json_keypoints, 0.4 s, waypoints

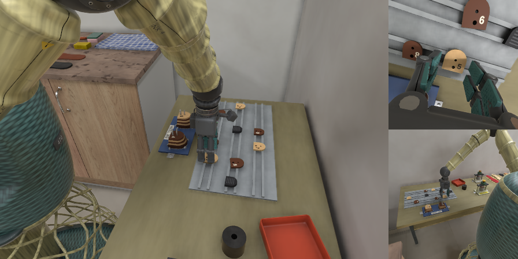R 615 25 42, 1 -1 -100, -29 -96 0, 53. Base. Camera 535 -573 591, 5 79 -61, 99 -10 -4
{"arm": {"points": [613.9, 25.4, 161.8, 625.4, 59.7, 41.7, 604.1, -10.2, 41.9]}, "base": [0.0, 0.0, 0.000]}

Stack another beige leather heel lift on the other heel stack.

{"arm": {"points": [612.7, 25.2, 146.5, 625.0, 59.2, 26.3, 604.2, -11.0, 26.7]}, "base": [0.0, 0.0, 0.001]}
